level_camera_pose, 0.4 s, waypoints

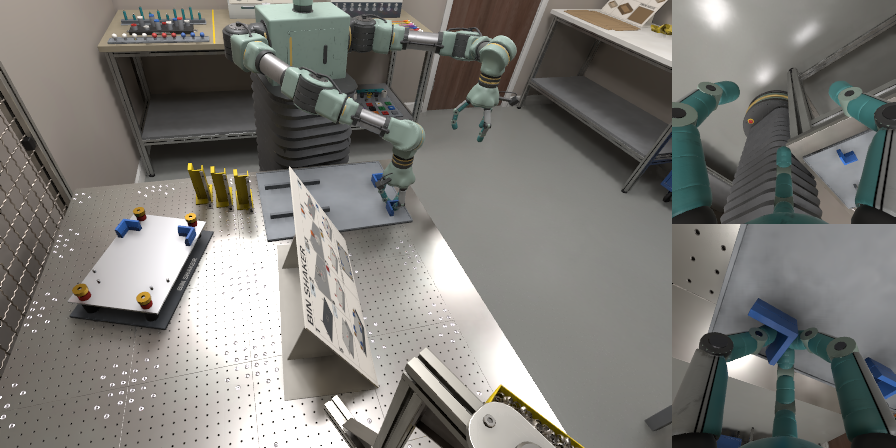R 223 742 886, 0 100 0, -25 0 97, 8, tips 0 -16 146, 6 7 144, -8 7 143. L 484 589 1100, 1 100 0, 18 0 -98, 94, tips 0 55 146, 47 -27 147, -47 -27 147. Base. Camera 767, 4 69 72, 100 -6 0
R556686471500600500475500597008t500500500i500500500m500500500 L621647525501600500518500402094t500500500i500500500m500500500 B500500500

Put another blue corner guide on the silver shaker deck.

R554679471500600500474500597000t500512494i492492493m508493494 L621647525501600500518500402093i501500500m500500499
